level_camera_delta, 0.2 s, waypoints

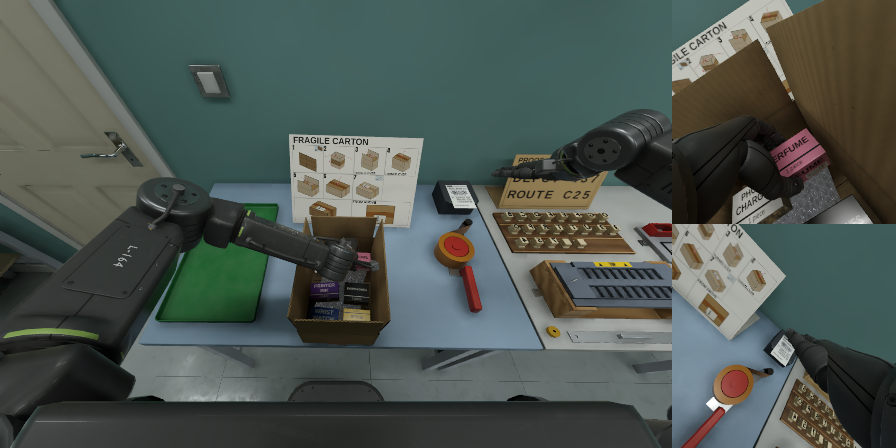R 400 387 369, 0 99 -17, 1 17 99, 24, tips 47 87 62, 22 120 81, 3 129 86, -15 119 85, -33 104 70. L 52 600 333, 20 98 -2, -6 0 -100, 38, tips 13 -15 105, 18 -65 105, 3 -65 106, -11 -65 102, -23 -62 92. Base. Head 0 52. Camera 1529, 0 79 61, 100 0 0

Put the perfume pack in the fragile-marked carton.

R500500500500500500501t500499501i500499500r499502497l500500500 L500535499500500500485t500488498i500507499m500503500r500501500l500500500 B500500500 E501500
